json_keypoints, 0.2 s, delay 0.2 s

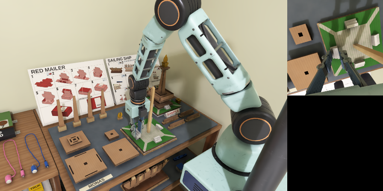R 458 74 67, 7 -9 -99, -1 -100 9, 23. Base. Camera -141 525 674, 69 -55 -48, -59 -81 8
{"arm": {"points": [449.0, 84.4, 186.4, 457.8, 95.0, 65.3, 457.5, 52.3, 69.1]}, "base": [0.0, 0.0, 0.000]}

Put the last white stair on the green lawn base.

{"arm": {"points": [448.8, 84.5, 181.1, 457.6, 93.4, 60.2, 457.6, 54.3, 63.7]}, "base": [0.0, 0.1, 0.000]}
